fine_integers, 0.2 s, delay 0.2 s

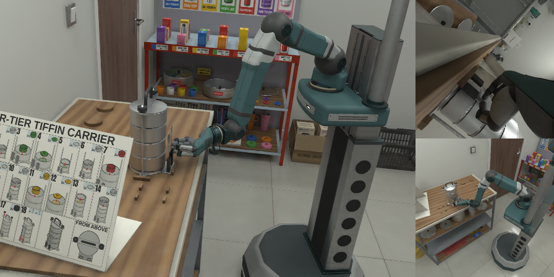R 662 314 982, 99 -12 -1, 12 99 1, 0, tips 17 34 107, 19 55 109, 7 44 64. Base. Camera 715 1530 1620, -12 -89 -45, -99 11 6
66190,31406,98218,981,15803,-839,2,1727,3448,10658,1873,5464,10889,669,4435,6436,0,0,0

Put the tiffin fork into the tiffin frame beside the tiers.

66201,31414,98218,968,15800,-826,929,1729,2988,10661,1761,6455,10782,668,4335,7101,1,0,1
